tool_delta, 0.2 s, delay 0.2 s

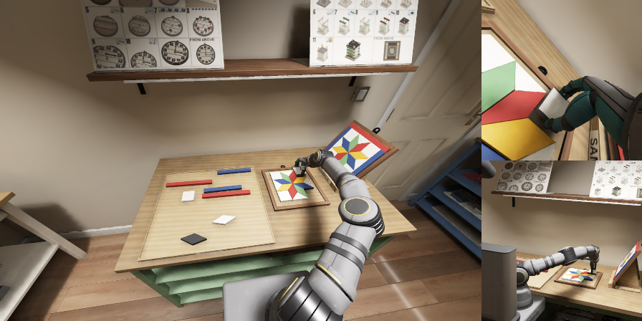R 328 614 653, -1 100 5, -14 -5 99, 51, tips 13 8 105, 20 72 105, 6 72 105. Base. Camera 645, 0 64 77, 100 0 0

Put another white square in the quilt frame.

R502500504500500500486t500501500m500500500
